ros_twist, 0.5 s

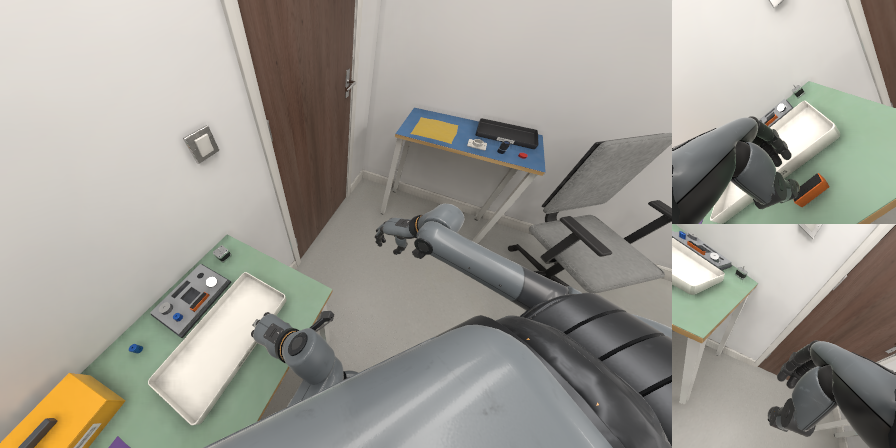R 432 -334 133, 0 -1 -100, 90 44 0, 37, tips 17 20 123, 26 74 125, 6 74 125, -13 40 66. L 325 67 86, 13 12 -98, -76 -63 -17, 29, tips 17 -24 124, 26 -69 125, 6 -70 124, -13 -41 67. Base. Camera 121 -29 739, 59 -23 -78, -36 -93 0

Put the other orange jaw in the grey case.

right_twist: {linear: {x: 0.000, y: 0.000, z: 0.000}, angular: {x: 0.00, y: 0.00, z: 0.00}}
right_gripper: {position: 0.037}
right_thumb: {thumb_x: 0.000, thumb_y: 0.000, thumb_z: 0.000}
right_index: {index_x: 0.000, index_y: 0.000, index_z: 0.000}
right_middle: {middle_x: 0.000, middle_y: 0.000, middle_z: 0.000}
right_ring: {ring_x: 0.000, ring_y: 0.000, ring_z: 0.000}
left_twist: {linear: {x: -0.003, y: -0.007, z: -0.069}, angular: {x: 0.02, y: -0.03, z: 0.04}}
left_gripper: {position: 0.028}
left_thumb: {thumb_x: 0.000, thumb_y: 0.000, thumb_z: 0.000}
left_index: {index_x: 0.000, index_y: 0.000, index_z: 0.000}
left_middle: {middle_x: 0.000, middle_y: 0.000, middle_z: 0.000}
left_ring: {ring_x: 0.000, ring_y: 0.000, ring_z: 0.000}
cmd_vel: {linear: {x: 0.000, y: 0.000}, angular: {z: 0.000}}
